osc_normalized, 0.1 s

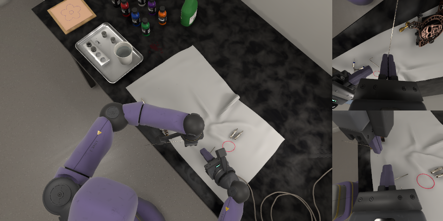R 454 19 59, 15 87 -47, 99 -17 0, 0. L 443 87 61, 0 1 -100, 58 82 1, 1. Camera 222 -39 1034, 23 25 -94, 75 -67 1

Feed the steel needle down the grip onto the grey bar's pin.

[0.000, 0.000, 0.000, 0.000, 0.000, 0.000, 0.99, -0.031, -0.009, -0.001, 0.009, -0.001, -0.113, 0.95]
